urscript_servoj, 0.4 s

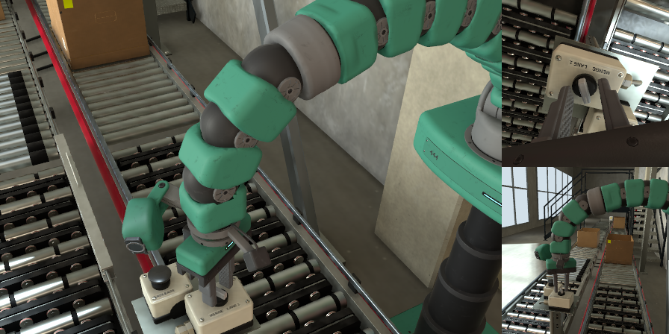R joints -9 19 3 12 -3 24 65, 706 54 1020, 0 0 -100, 87 49 0, 30. Torso joints 423. Camera 883 508 1622, -36 -71 -61, -89 45 0
servoj([-0.1493, 0.3401, 0.0523, 0.2113, -0.0580, 0.4245, 1.1374])
rq_move(185)
set_torso([0.423])

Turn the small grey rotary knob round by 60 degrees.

servoj([-0.1492, 0.3411, 0.0525, 0.2093, -0.0578, 0.4267, 1.1367])
rq_move(236)
